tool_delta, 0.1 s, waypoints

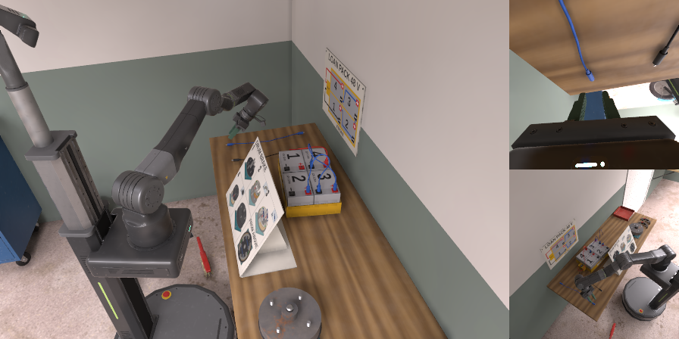R -172 944 1524, -63 77 0, -1 0 -100, 30. Base. Camera 1013, -4 61 79, 100 6 0

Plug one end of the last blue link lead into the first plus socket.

R507495525500500500500 B500501500
